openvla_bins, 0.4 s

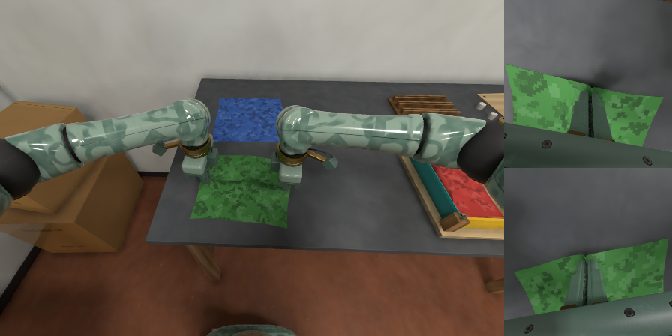R 91 47 585, 1 61 79, -12 79 -61, 2. L -128 29 601, 0 61 79, 12 -78 61, 2. Base. Head 0 52. Camera 517, 0 -62 -79

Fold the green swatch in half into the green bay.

128 103 97 128 128 128 3 129 104 97 128 128 128 11 128 128 128 128 128
